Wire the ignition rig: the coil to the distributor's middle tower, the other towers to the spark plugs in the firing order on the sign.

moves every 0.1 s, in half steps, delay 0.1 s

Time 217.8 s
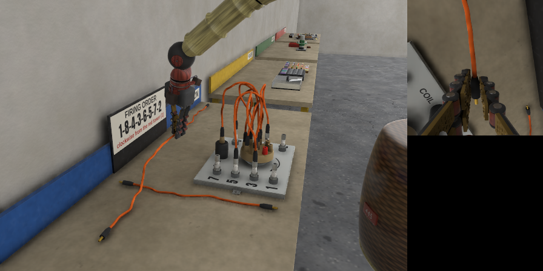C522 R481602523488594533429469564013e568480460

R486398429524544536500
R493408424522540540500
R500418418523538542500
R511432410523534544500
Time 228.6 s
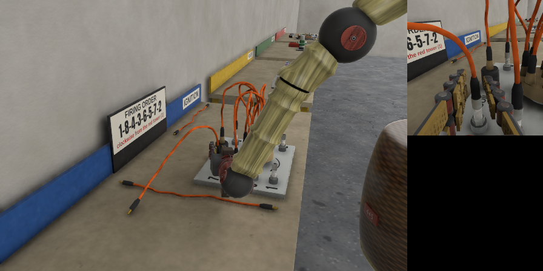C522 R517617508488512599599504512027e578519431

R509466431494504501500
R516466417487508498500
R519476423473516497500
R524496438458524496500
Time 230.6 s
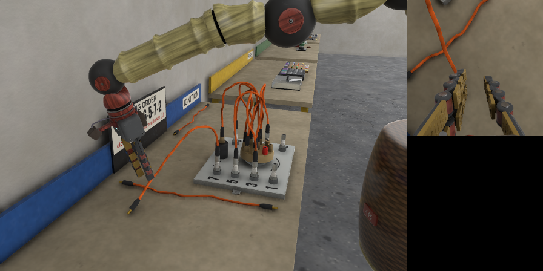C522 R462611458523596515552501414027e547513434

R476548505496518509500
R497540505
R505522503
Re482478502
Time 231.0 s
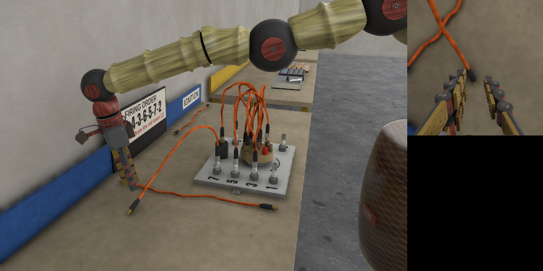C522 R454620459519598508539500408027e542525437

Re482474502
Re482474502
hold
Re482474502
Re482472502
R508494498
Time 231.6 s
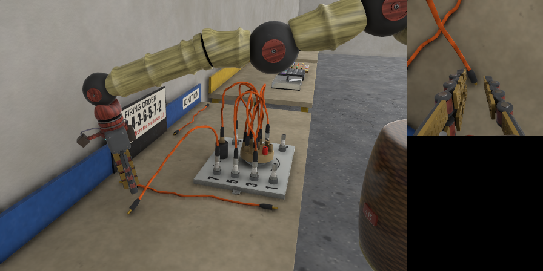C522 R454621459518598508539500408027e543526437

hold
hold
hold
R505506503500490502500
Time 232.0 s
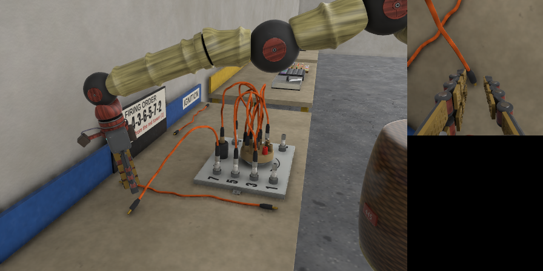C522 R455621459518598508539500408027e543525437

R505516507498478502500
R506528509498466502500
R506534511499460504500
R508542511499466504500
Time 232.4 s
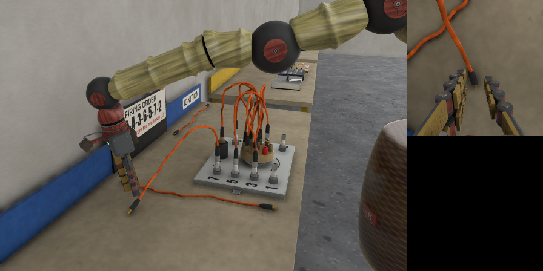C522 R455625460516598509551500414027e544526437

R510542508498480502500
R509536504
R507524503
R504508501
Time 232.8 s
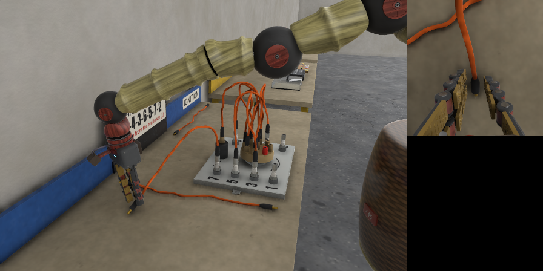C522 R456634462513599511565500424027e544529438

hold
hold
hold
hold
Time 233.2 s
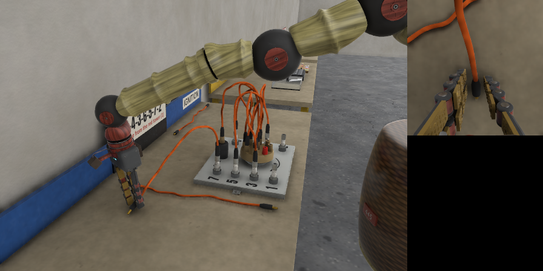C522 R456636462513599511565500424027e544530438

R504496499500498500473
R504496499
hold
hold
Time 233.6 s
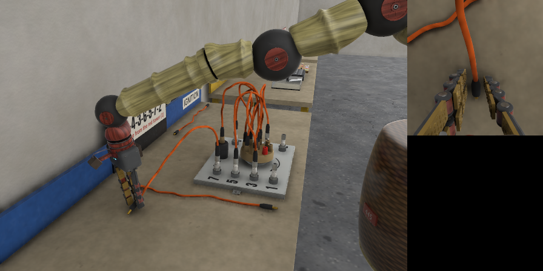C522 R456636462513599511565500424027e544530438

hold
hold
hold
hold
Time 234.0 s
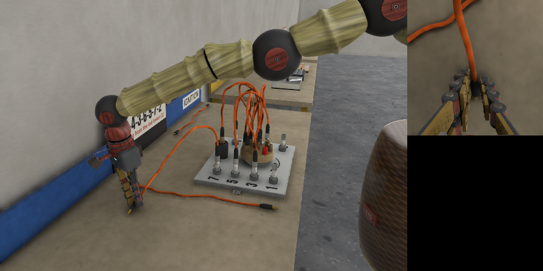C522 R456636462513599511565500424014e544530438

hold
hold
hold
hold
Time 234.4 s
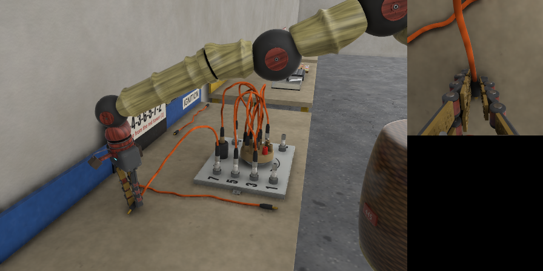C522 R456636462513599511565500424013e544530438

hold
hold
R506472499
R508446498
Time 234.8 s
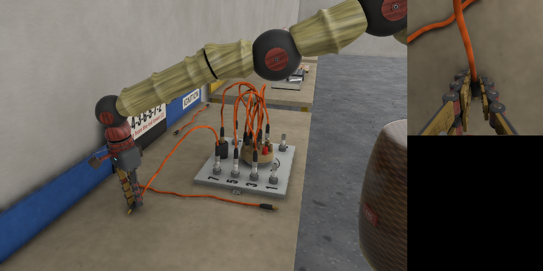C522 R456636462513599511565500424013e544530438

R522422498502492502500
R540418496504484499500
R560428492508472498500
R578448491510464498500
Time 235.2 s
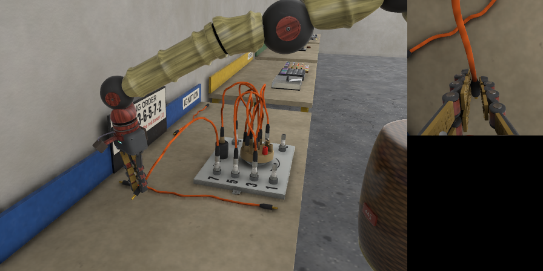C522 R461621462511598514571502430013e549515436

R592464490512456498500
R600466490512452498500
R606464489511450496500
R613466494511446496500
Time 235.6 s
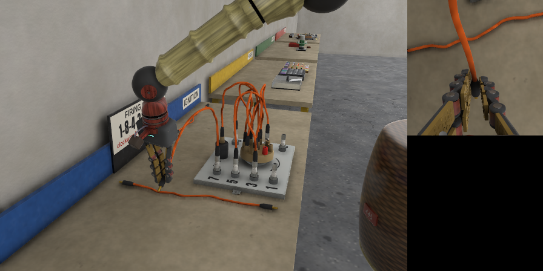C522 R480614459505597525590507457013e564494431

R616464499509442496500
R618468507505438495500
R613468516501438494500
R606474528496440491500
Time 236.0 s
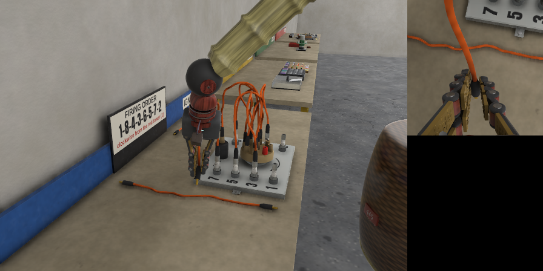C522 R507607459492595530600506504013e591473428

R595476538492440489500
R582482543487444488500
R568484544485450489500
R558486544485454489500
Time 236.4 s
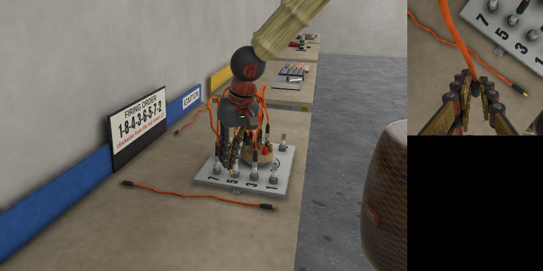C522 R523604466488597521592503540013e602465432

R553486542484454489500
R553488542484456489500
R556488544483452487500
R560488547483448487500
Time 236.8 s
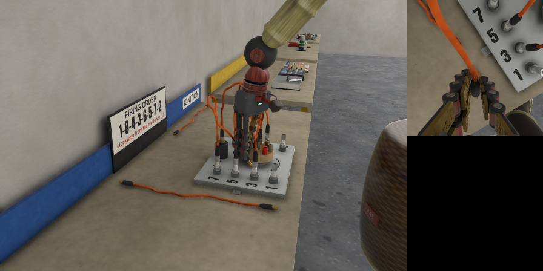C522 R535602474491599506574503567013e606459439

R564486553483444487500
R570488555481442487500
R574488565484442493500
R583490577488442502500
